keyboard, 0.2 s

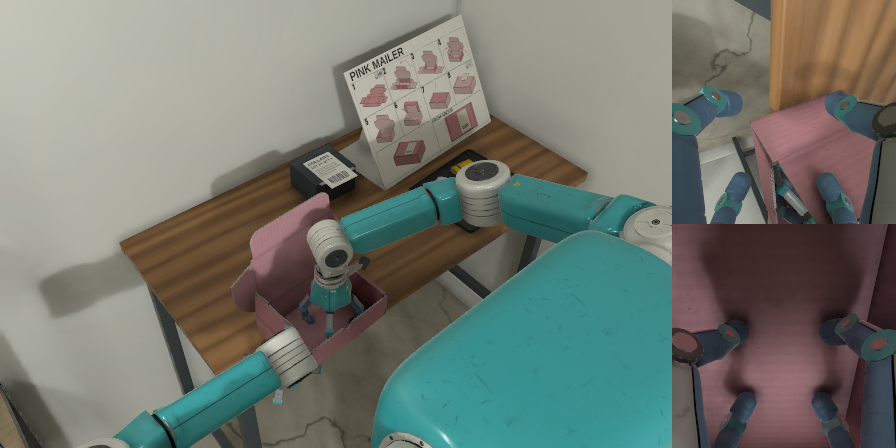R -15 1026 779, 0 100 -1, -5 -1 -100, 66, tips 0 -40 123, 40 0 123, 0 39 123, -39 0 123. L -99 955 628, -11 85 51, -98 -17 7, 76, tips 0 45 123, 45 0 123, 0 -45 123, -45 0 123. Base. Camera 1841, 0 70 72, 100 1 0

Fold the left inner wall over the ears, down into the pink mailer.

R> z2 ring -1 0 0 L> d9 r9 w11 x1
